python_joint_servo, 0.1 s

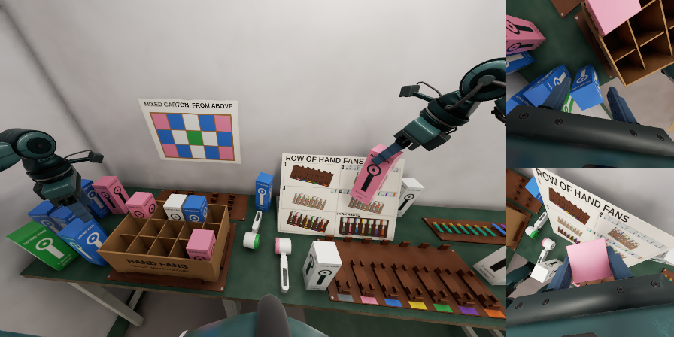R joints 92 62 -70 93 -84 87 -8, 526 -305 341, 31 27 -91, 66 -75 0, 55. L joints 101 85 -102 95 91 -89 -37, 394 508 200, 0 -1 -100, -72 -70 0, 64. Torso joints 419. Base. Head 5 36. Camera 117 7 577, 80 7 -59, 9 -100 0
right.servo_j([1.601, 1.074, -1.222, 1.628, -1.472, 1.524, -0.144])
right.gripper.move(0.055)
left.servo_j([1.763, 1.492, -1.778, 1.650, 1.590, -1.550, -0.646])
left.gripper.move(0.064)
torso.move(0.419)
base.move(0.000, 0.000, 0.000)
head.move(0.087, 0.630)

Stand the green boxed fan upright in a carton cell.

right.servo_j([1.592, 0.993, -1.214, 1.687, -1.471, 1.517, -0.101])
right.gripper.move(0.052)
left.servo_j([1.765, 1.545, -1.779, 1.561, 1.582, -1.557, -0.620])
torso.move(0.420)
